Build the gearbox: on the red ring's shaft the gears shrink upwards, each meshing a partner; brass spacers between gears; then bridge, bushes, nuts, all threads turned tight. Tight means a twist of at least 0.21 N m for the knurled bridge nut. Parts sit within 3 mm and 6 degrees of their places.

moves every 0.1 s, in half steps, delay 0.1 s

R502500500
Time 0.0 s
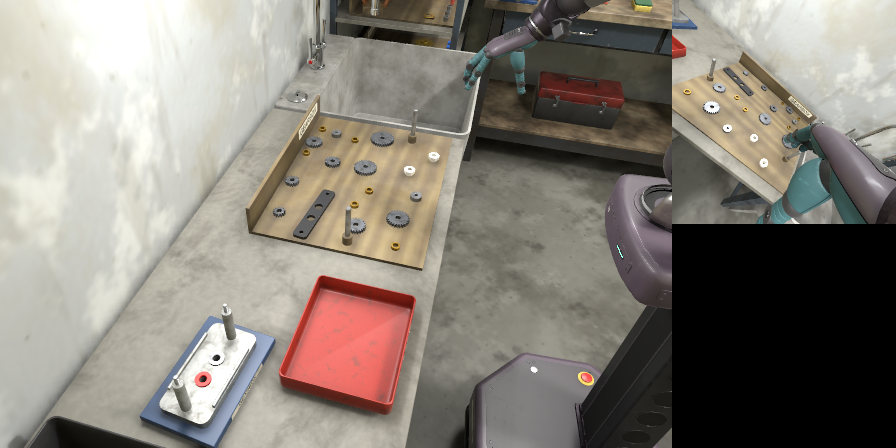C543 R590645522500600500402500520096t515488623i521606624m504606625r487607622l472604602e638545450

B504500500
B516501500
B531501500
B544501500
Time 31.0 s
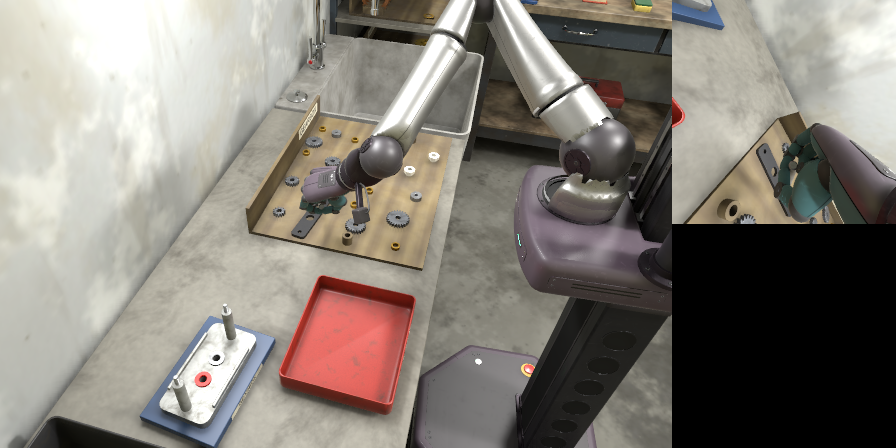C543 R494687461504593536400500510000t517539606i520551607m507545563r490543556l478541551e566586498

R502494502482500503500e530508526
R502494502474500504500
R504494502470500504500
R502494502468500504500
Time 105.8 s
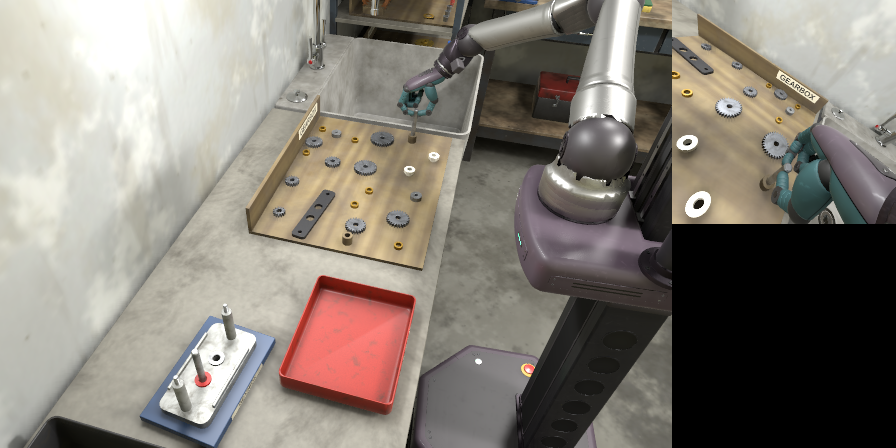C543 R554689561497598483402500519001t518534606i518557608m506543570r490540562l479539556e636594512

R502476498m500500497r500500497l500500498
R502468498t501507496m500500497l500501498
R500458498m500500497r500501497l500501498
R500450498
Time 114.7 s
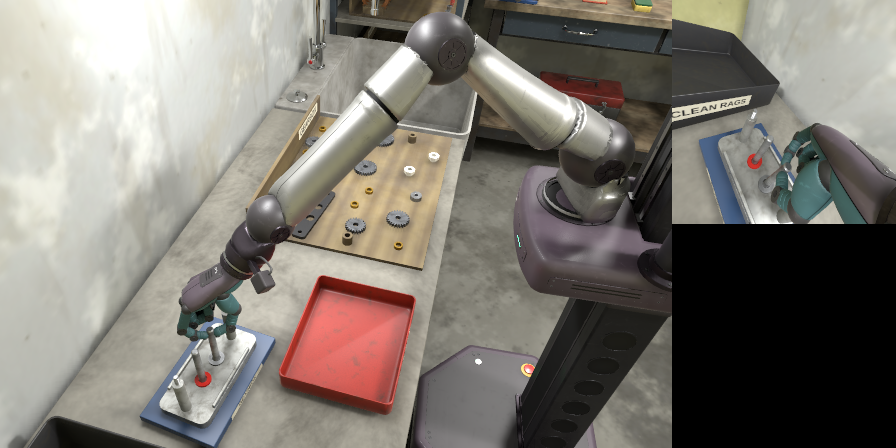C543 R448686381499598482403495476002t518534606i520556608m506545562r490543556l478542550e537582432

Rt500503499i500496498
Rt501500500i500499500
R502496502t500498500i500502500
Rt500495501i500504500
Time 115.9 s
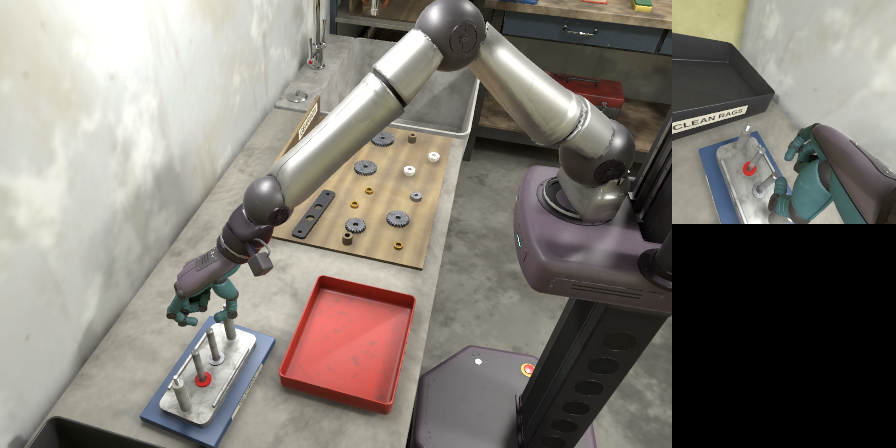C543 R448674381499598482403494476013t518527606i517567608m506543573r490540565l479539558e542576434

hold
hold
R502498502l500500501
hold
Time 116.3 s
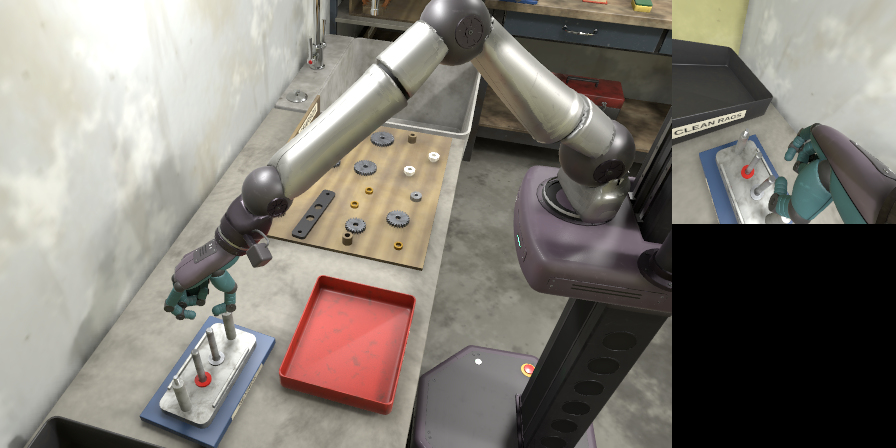C543 R448673381499598482403495476013t518527606i517567608m506543574r490540566l479539559e542576434

hold
hold
Rt500497504i500504506m500500504
Rt500487514i498515515m499504521
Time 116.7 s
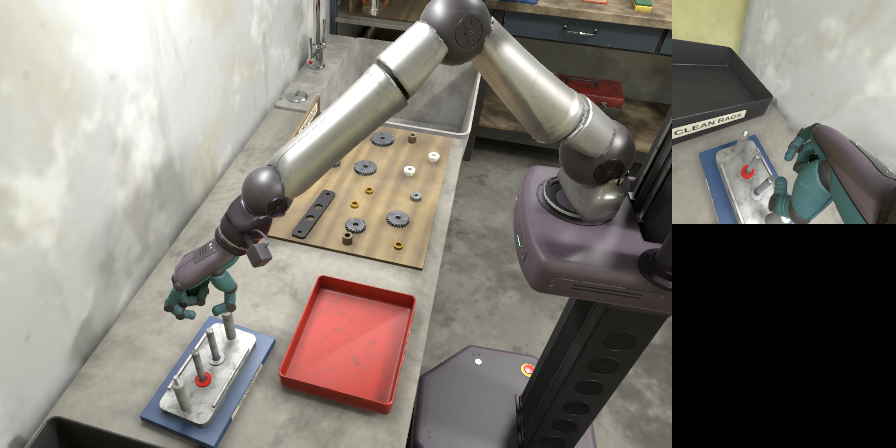C543 R448673381499598482403495476013t518527606i517567608m506543574r490540566l479539560e542576434

Rt499474517i501530516m498525542
Rt500470512i504531508m500549543
Rt500476503m499556526
Rt498488499i506508499m502537507
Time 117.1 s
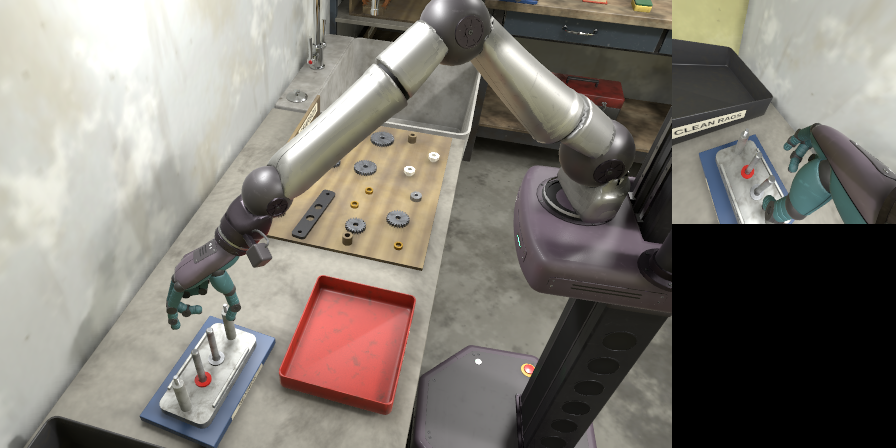C543 R448673381499598482403495476078t517497625i519601625m505579623r490540566l479539560e542576434

Rt498494498m501517500
Rt498497499
hold
Rt500499500
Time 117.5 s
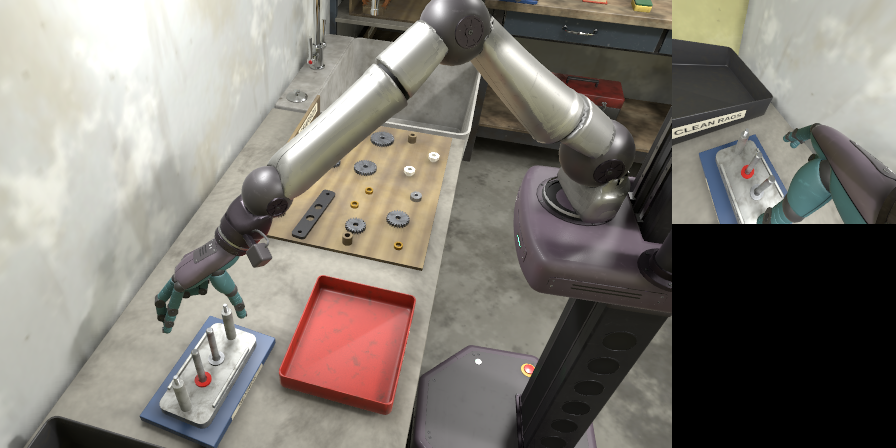C543 R448673381499598482403495476096t515488623i524606624m506606625r490540566l479539560e542576434

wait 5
R505486510t500511501i500495501m500494500
R507474522500504500500t500517501i500488501m500488500
R511468543502516500500t500515501i500486501m500488500
R516472561502528498500t500513500i500489500m500488500
R519480571502538496500t500514500i500489500m500488500
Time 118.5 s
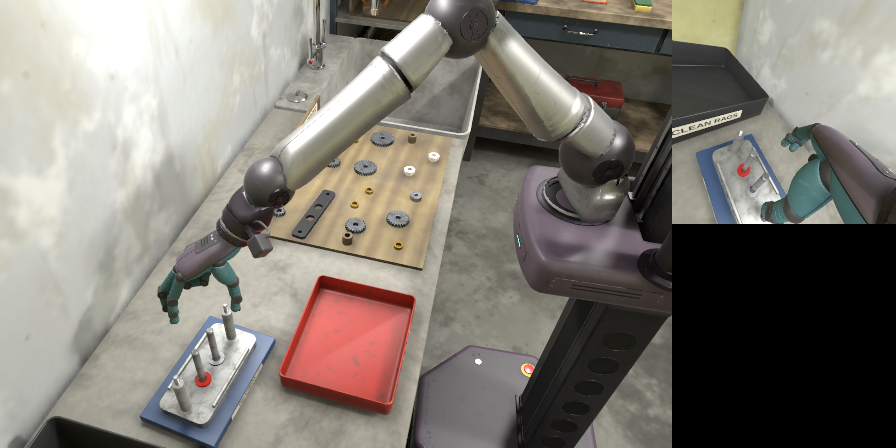C543 R449669386498598483402495482074t515504624i524592626m506593625r490540566l479539560e546571433

R517488579502544496500t500513500i500489500m501488500
R517494581504546496500t500511500i500489500m501488500
R517496583504544496500t500502500i500488500m500488500
R519498583504544496500t500501500i500495500m500495500
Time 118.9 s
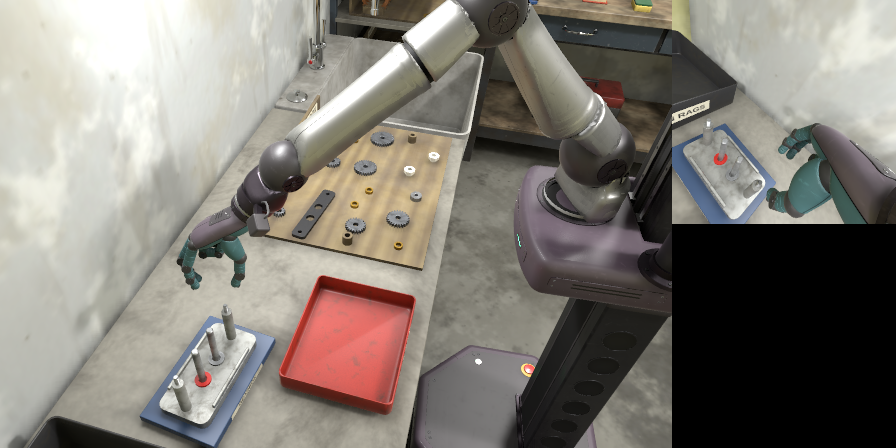C543 R452667400497599484400498508044t515519624i524578626m507578625r490540566l479539560e552565425

R519500583504544496500t500502500i500495500m500496500
R519504581504546496500
R517506581504546496500t500501500
R517508581504544498500t500506499i500496499m500496499r500500499l500501499e504508466
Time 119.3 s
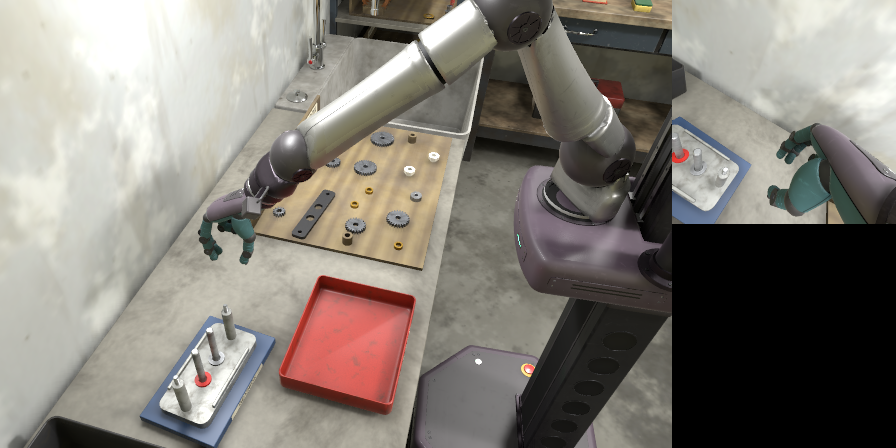C543 R455668415495599487407500536036t515521624i524571626m507572625r490540566l479539560e556564417

R519510581504544496500t500501500i500500499m500499500r500500501e498510470
R519512581504544496500i500501500r500500501e494514472
R517512581504544496500l501500501e488518473
R517514581504544496500m500501500e484522477
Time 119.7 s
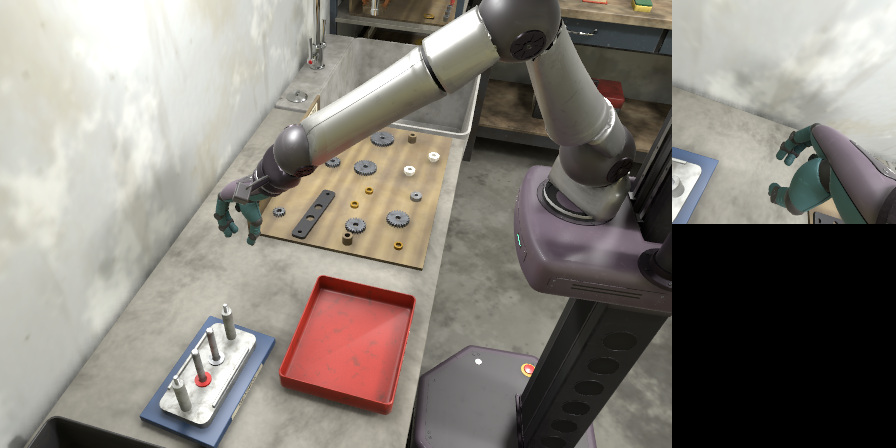C543 R458670430495599491420501560033t515523624i524571625m507570625r490540566l478539559e555566412

R517516581504544496500e481524481
R517518581504546496500e479528487
R517518581504546496500r500500499
R519520581504544496500
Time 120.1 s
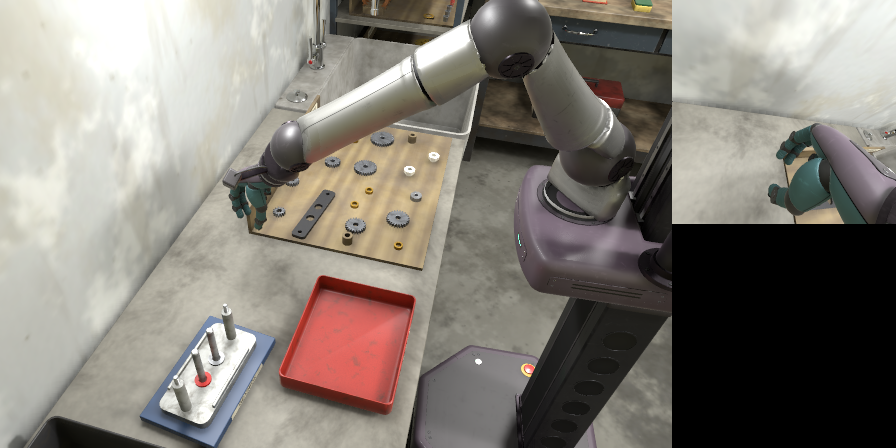C543 R461673444495600494440502580034t515522624i524571625m507571625r490540567l479539560e552570409

R519522581504544496500
R519526583504544496500
R517528583504544496500
R517532581504544496500
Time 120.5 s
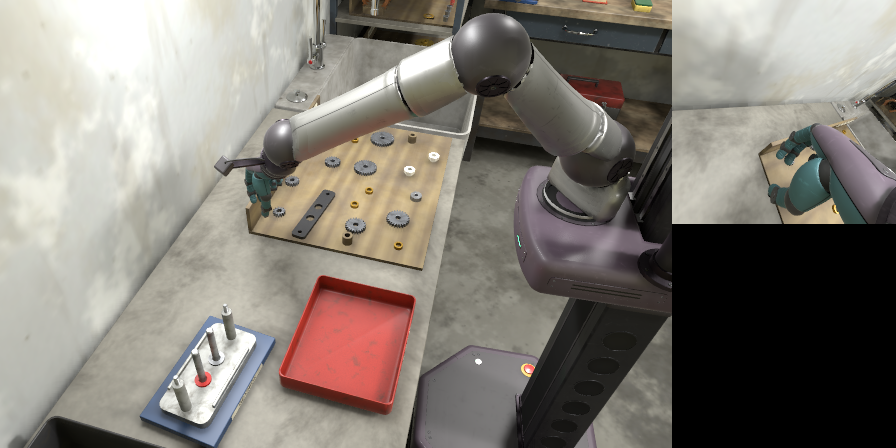C543 R464678459497600497465501594034t515522624i524571625m507571625r490540566l479539560e546577410

R517534581504544496500
R517540581504544496500
R517546579504542496500
R515552569502534498500
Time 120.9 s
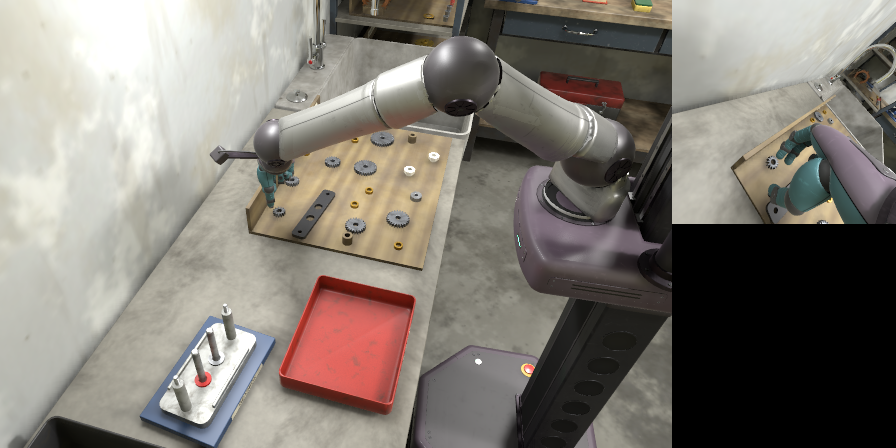C543 R466684474499600500492500600034t515522624i524571625m507571625r490540566l479539560e538586413

R514554557502522500500
R511550539500512500500
R507544522
R503526510
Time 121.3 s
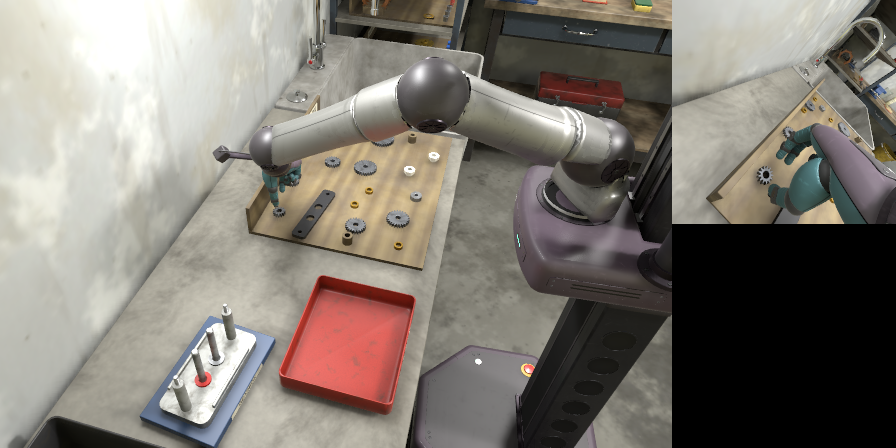C543 R468694483500600501506499600034t515522624i524571625m507571625r490540566l479539560e533594417

R502512504
hold
hold
hold
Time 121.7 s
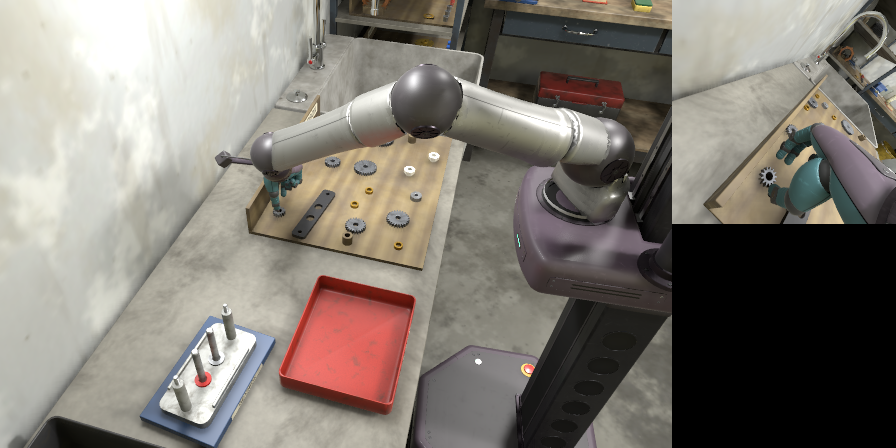C543 R468697484500600501506499600034t515522624i524571625m507571625r490540566l479539560e532595418

hold
R502502500
R502508500
R502512500
R502512502
R502512502
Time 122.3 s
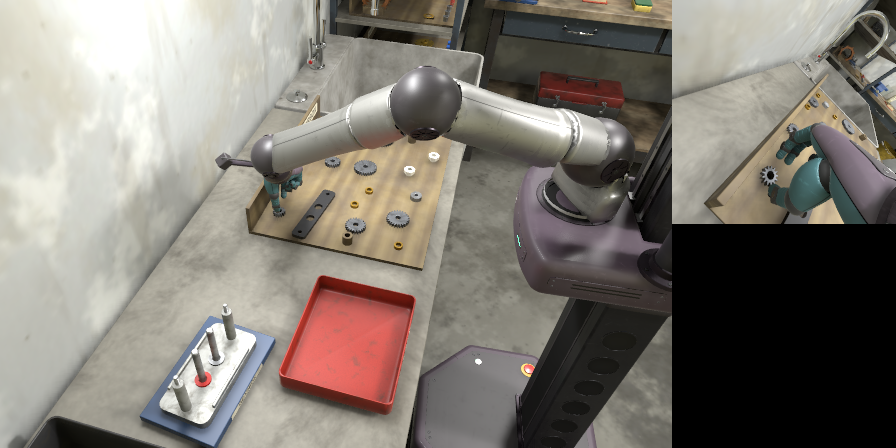C543 R468698484500600501506499600034t515522624i524571625m507571625r490540566l479539560e532597417

R502512502
R502512502
R502512502
R502512502
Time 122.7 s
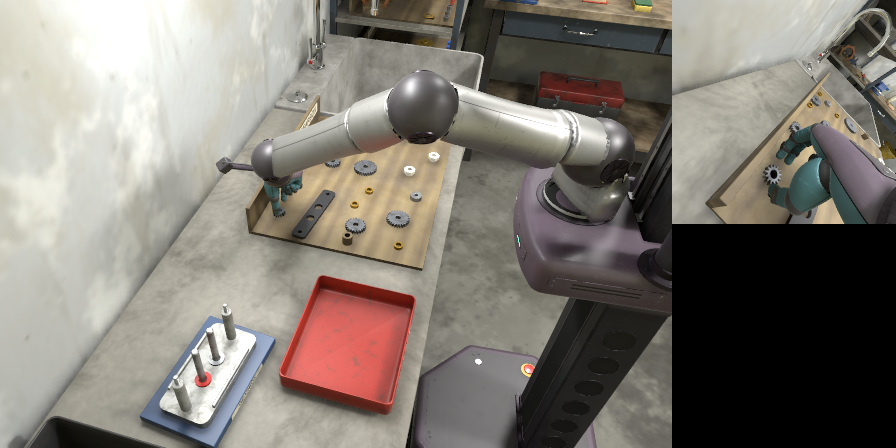C543 R468701484500600501506499600034t515522624i524571625m507571625r490540566l479539560e531598418

R502512500
R502512500
R502512500
R502508502
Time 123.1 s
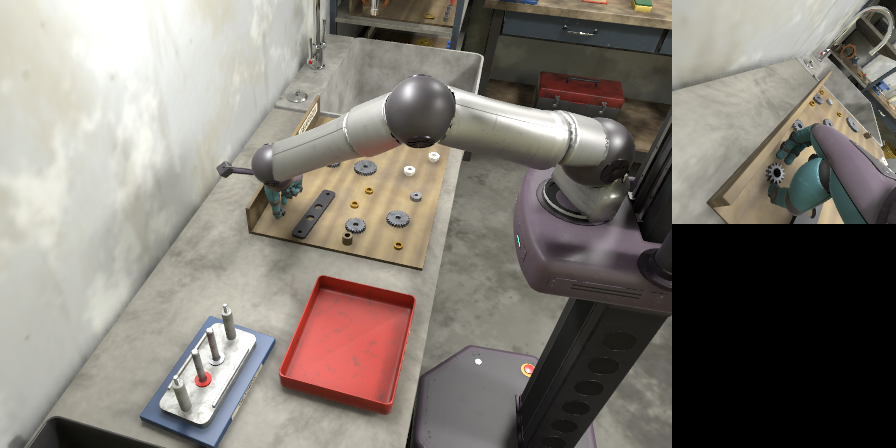C543 R468703484500600501506499600034t515522624i524571625m507571625r490540566l479539560e531600418

R502504502
R502502502
R502504502
hold
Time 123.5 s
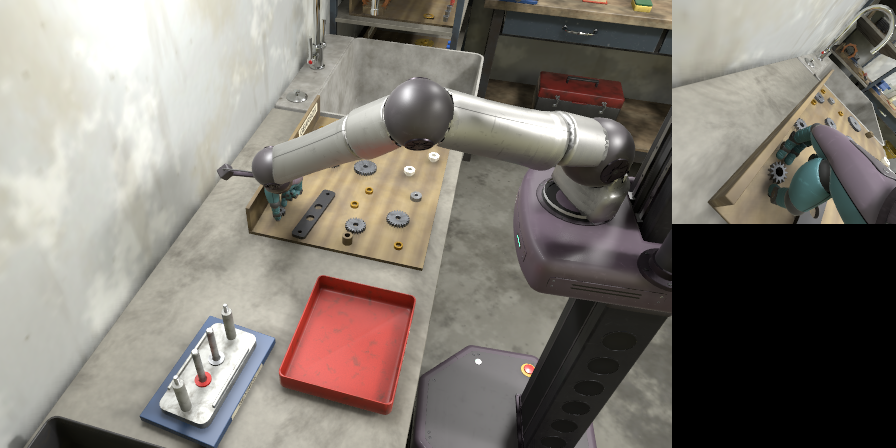C543 R468704484500600501506499600034t515522624i524571625m507571625r490540566l479539560e530601418

R502504502
R502498502
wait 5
Rt500505500i500495500m500495500
R504500500
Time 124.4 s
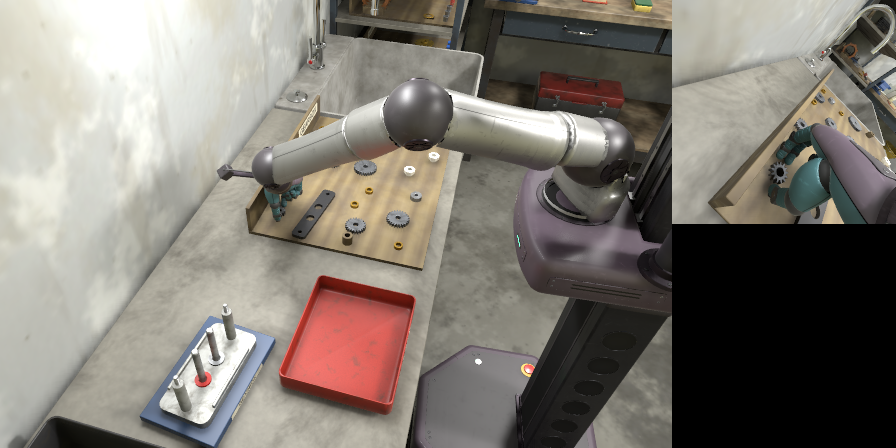C543 R468705484500600501506499600034t515522624i524571625m507571625r490540566l479539560e530601418

Rt500505500i500495500m500495500
Rt500504500i500495500m500495500
Rt500504500i500495500m500495500
Rt500504500i500494500m500495500
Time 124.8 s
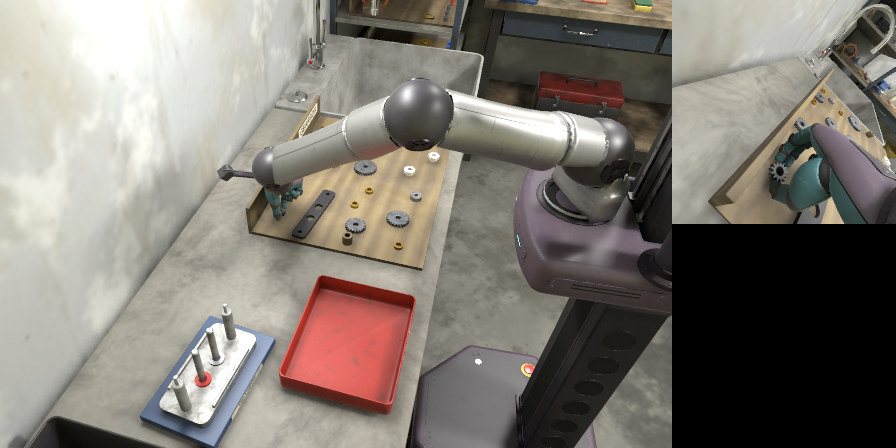C543 R468705483500600501506499600022t515528624i524564626m507564625r490540566l479539560e530601417

Rt500501500i500499500m500499500
Rt500507498i499497499m500498499r500500499l500500499
Rt501513496i499495497m499495497r500500497l500500497
Rt501517495i499492497m499493497
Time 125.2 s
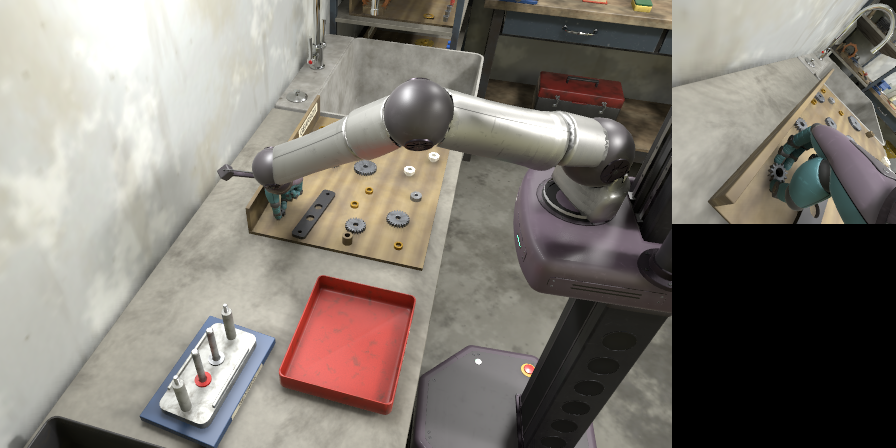C543 R468705483500600501506499600019t515529624i524562625m506562625r490540565l479539559e530601418

Rr500500497l501500497
R502492502r500500497
R502484502r500500497l501500498
R502474502i498491498r500500497l500500498
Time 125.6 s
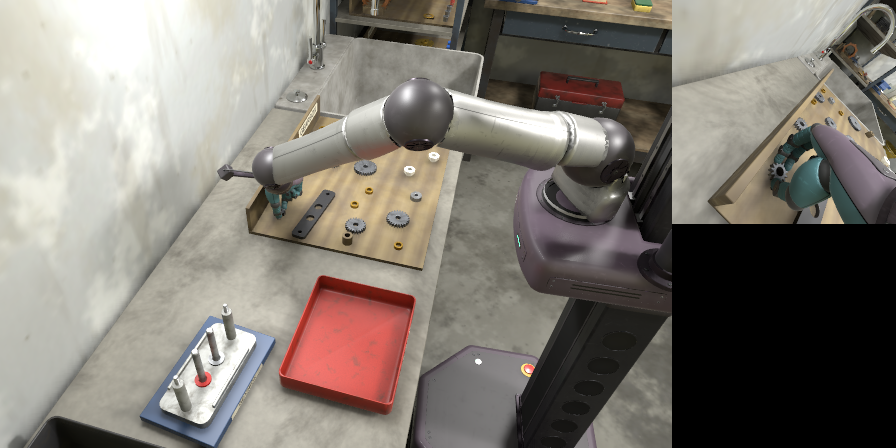C543 R468704484500600501506499600017t515530624i524562625m506562625r490540561l479539555e531600418

R502466502
R502458502r500501497l500500498
R502456502
R502468500
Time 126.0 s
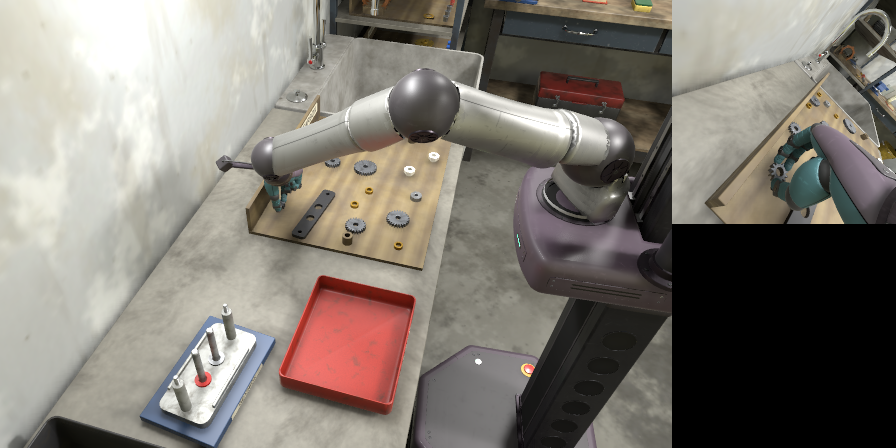C543 R468697484500600501506499600017t515530624i524562626m506562625r490540558l479540553e532596417

Ri498491497r500501499l500501499
hold
hold
R502498502r499501499l500501499
hold
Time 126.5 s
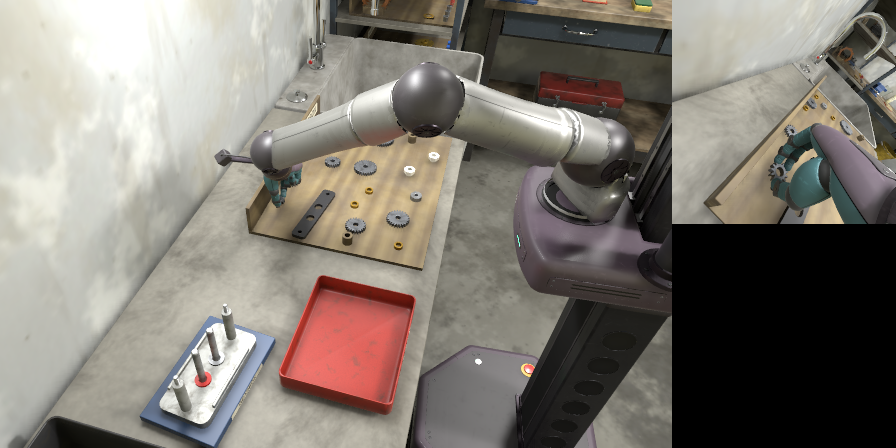C543 R468695483500600501506499600017t515530624i524562626m506561625r490542557l478541551e533595417

R502488496500498500500
R499470484
R496454464500488500500
R492448444500476500500
R489450431500464500500
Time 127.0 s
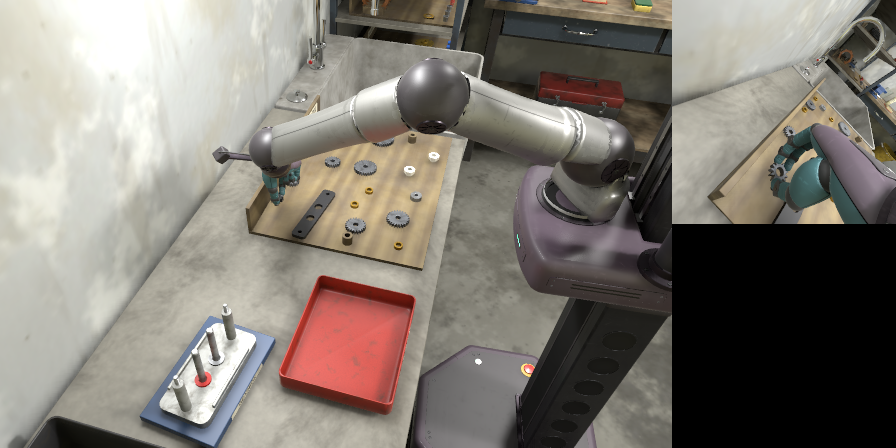C543 R467690479500600501502499600017t515530624i524562626m506561625r490542556l478541551e536589414

R487454423500458500500
R487460421500456500500
R487464419500456500500
R487466419500458500500
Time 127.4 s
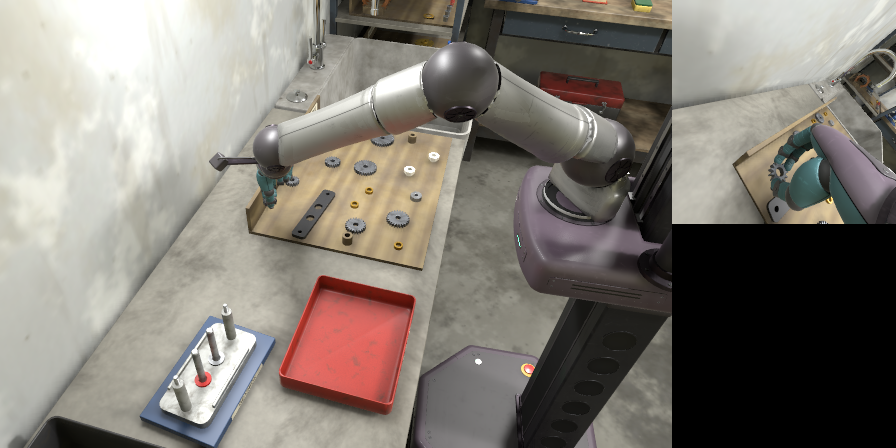C543 R465682465500600501476499597017t515530624i524562626m506561625r490542556l478541551e543581408

R487466419500458500500
R487468419500458500500
R487470421500456500500
R487472421498456500500
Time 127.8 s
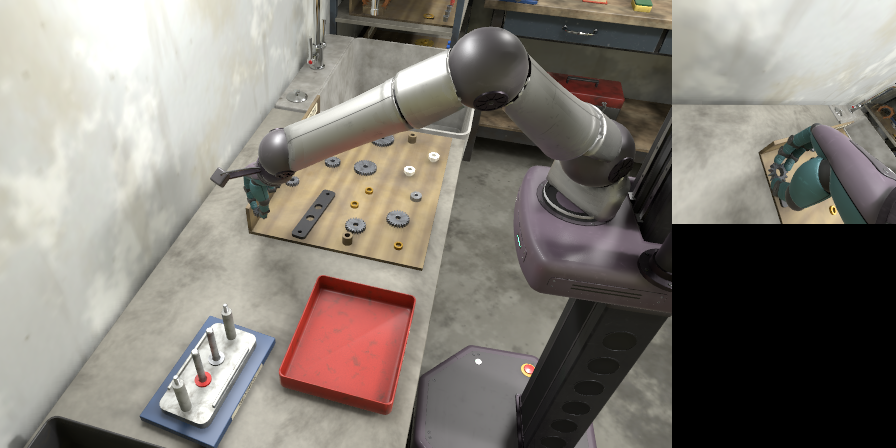C543 R462676450500600502451499587017t515530624i524562626m506561625r490542556l478541551e550575405

R487474421498456502500
R489476419498456500500
R487476419500456500500
R487476419500456500500
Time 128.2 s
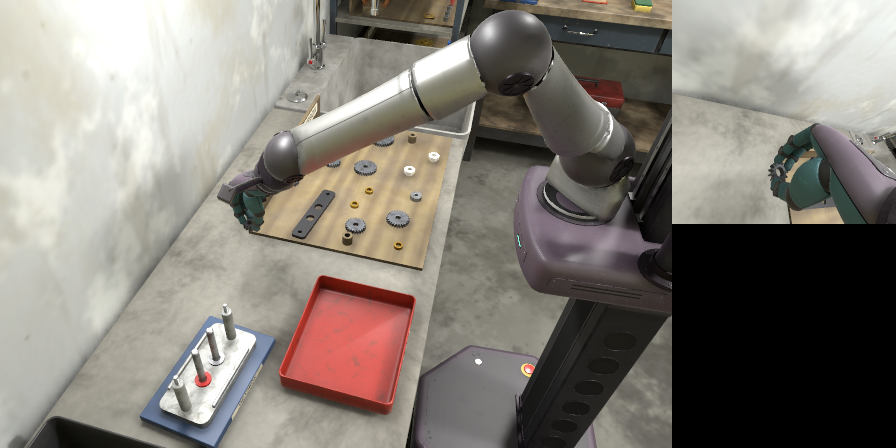C543 R459672435500600501429499570017t515530624i524562626m506561625r490542556l478541551e554570405

R487478419500456502500
R487478419498458502500
R487480419498458500500
R487482421500456500500
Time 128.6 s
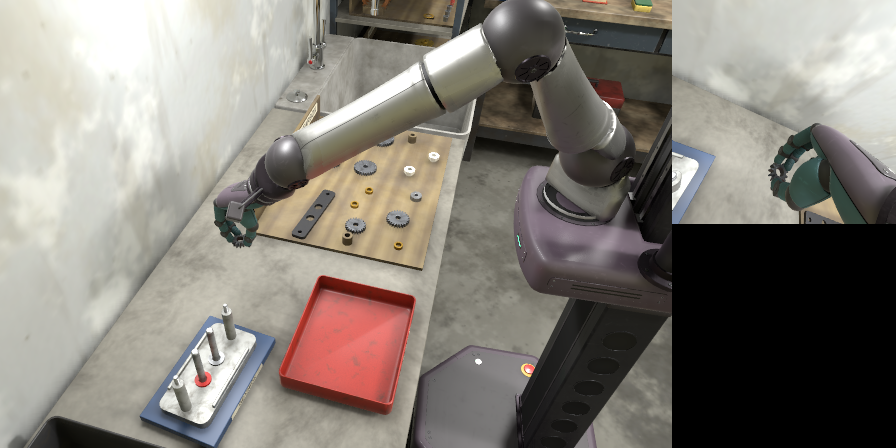C543 R456668420499600501412499548017t515530624i524562626m506561625r490542556l478541551e556567407

R485482421500456500500
R487484421500456500500
R487486421498456500500
R487490421498456500500
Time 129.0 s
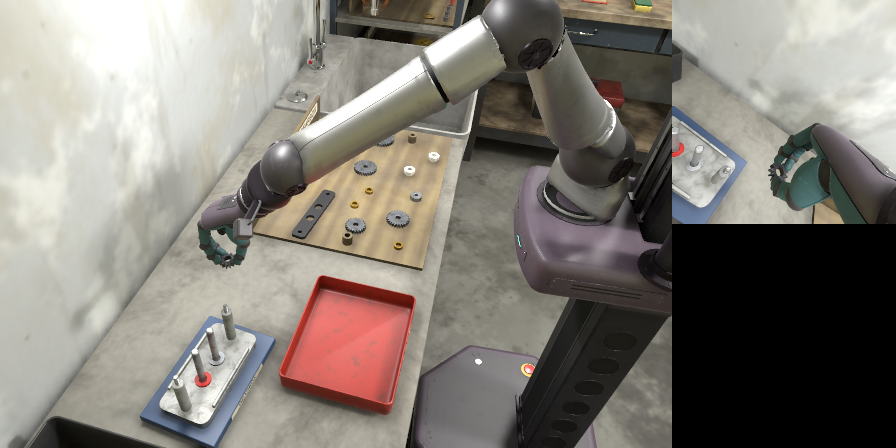C543 R453666405499600501402499522017t515530624i524562626m506561625r490542556l478541551e555566412

R487492421498458502500
R487498423500460500500
R489504427500464500500
R490512441498474500500
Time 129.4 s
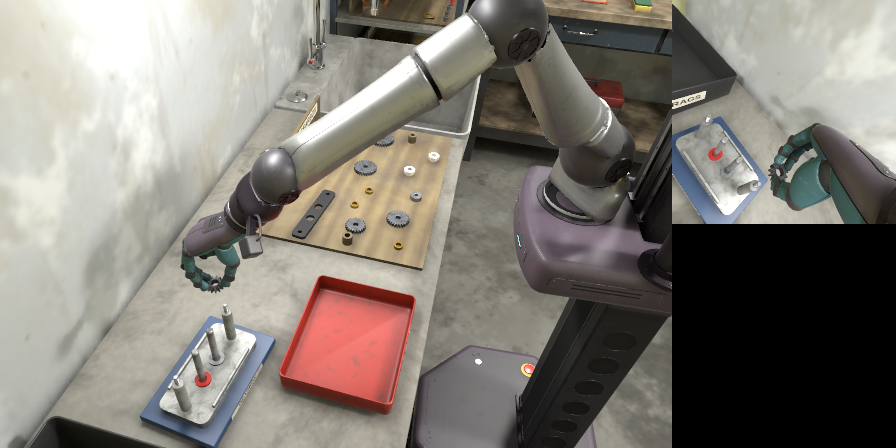C543 R451665390499600501400499496017t515530624i524562626m506561625r490542556l478541551e551568416

R495522458498486500500
R499520478
hold
hold
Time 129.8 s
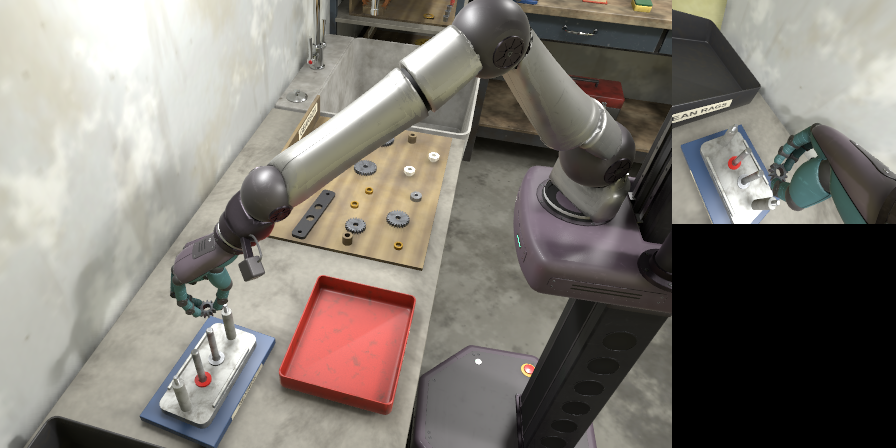C543 R449669383499600500401499487017t515530624i524562626m506561625r490542556l478541551e549571415

hold
R502510494
R501522488
R503530488i498490496r500501499
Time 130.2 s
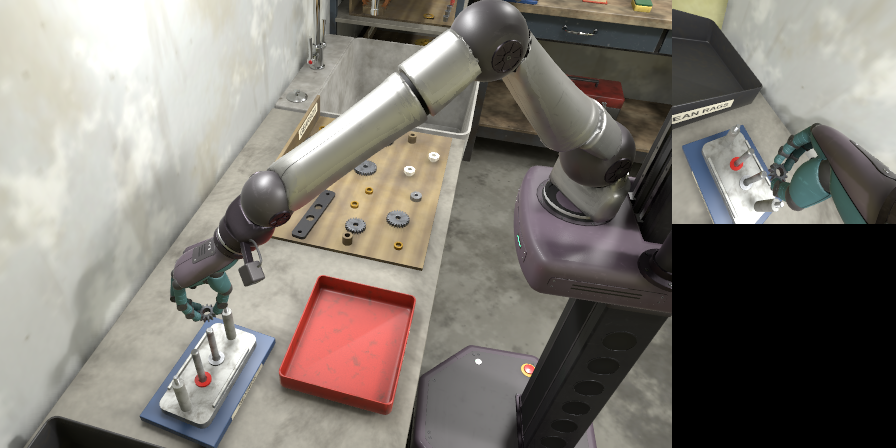C543 R449671381499600500401499487017t515530624i524562626m506561625r490542556l478541551e548573414

R504526496500500502500
R502520502
R502518504
R502516502
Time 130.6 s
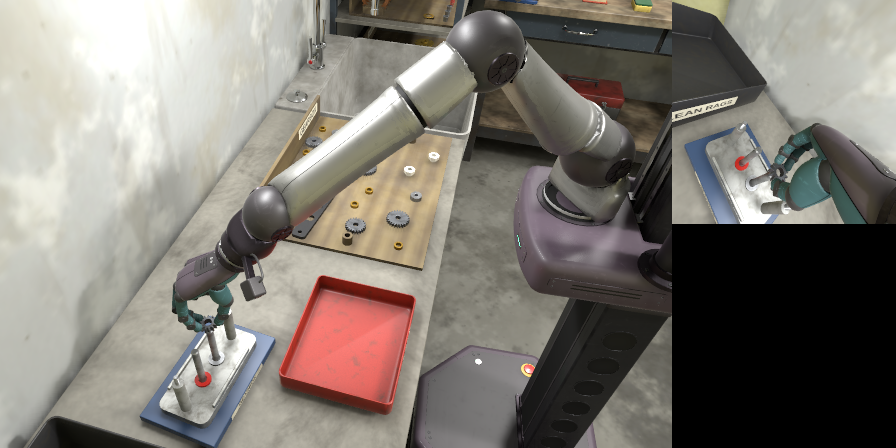C543 R449675381499600500401499487017t515530624i523562625m506561625r490543556l478541551e547575412

R504514502
R504512502
R504512502
R502522502
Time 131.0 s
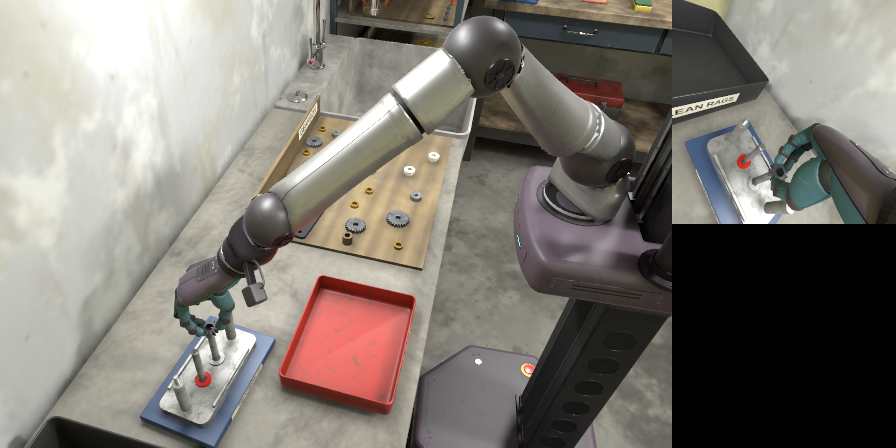C543 R449678381499600500401499487017t515530624i523562625m506561625r490543556l478541551e546576411

R502534502
R502546502
R502550500
R502552500
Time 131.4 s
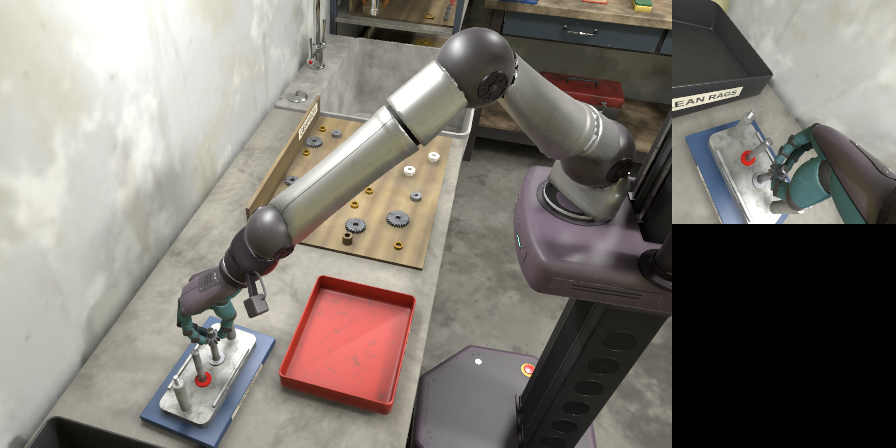C543 R449686381499600500401499487017t515530624i523562625m506561625r490543556l478541551e544580409

R502550502
R502544504
R502534502
R502524500
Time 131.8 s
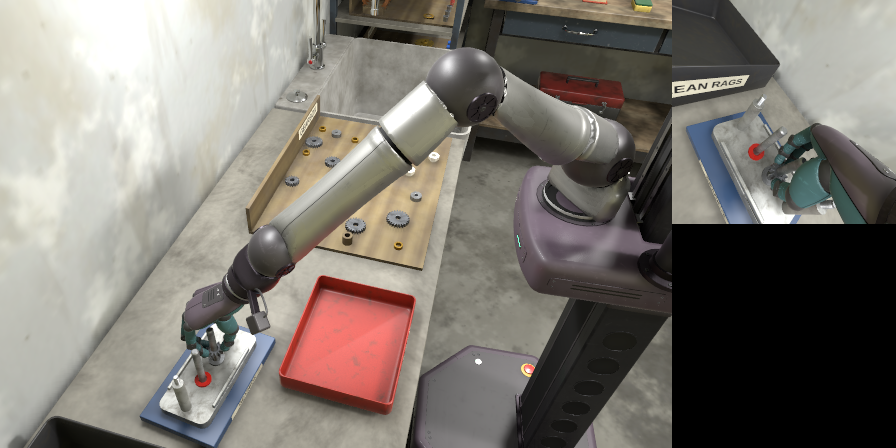C543 R449694381499600500401499487017t515530624i523562625m506561625r490543556l478541551e541585407

R502516500
R502510502
R502506502
hold
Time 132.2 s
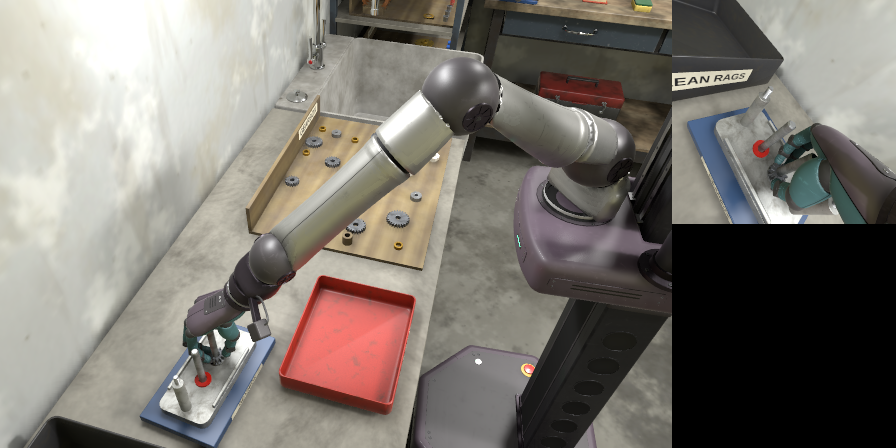C543 R449697381499600500401499487017t515530624i523562625m506561625r490543556l478541551e541587406

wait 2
Rt502511497i499493498m501496499
R502496502t501504499i500498499m500499499
Rt500499500i500501500m500501500
R502494502t500497500i500503500m499503500
